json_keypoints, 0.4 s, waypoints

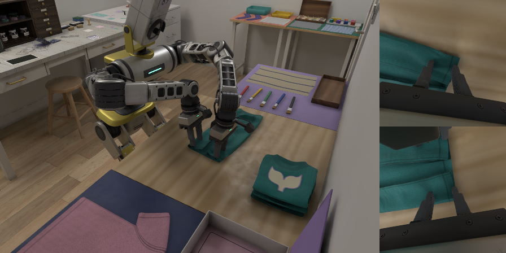R 394 -71 31, 19 1 -98, 8 -100 0, 36. L 498 -64 29, -7 0 -100, 7 -100 0, 37. Base. Camera 909 -738 660, -53 64 -56, 77 64 1
{"right": {"points": [370.6, -72.7, 149.0, 391.4, -43.0, 31.2, 395.9, -99.3, 31.3]}, "left": {"points": [506.9, -63.8, 149.0, 500.0, -92.4, 29.3, 495.9, -36.0, 29.4]}, "base": [0.0, 0.0, 0.000]}

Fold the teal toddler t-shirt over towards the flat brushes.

{"right": {"points": [372.1, -71.4, 137.0, 392.9, -41.8, 19.2, 397.5, -98.1, 19.3]}, "left": {"points": [507.2, -61.1, 135.0, 500.3, -89.6, 15.3, 496.2, -33.2, 15.4]}, "base": [0.0, 0.0, -0.001]}
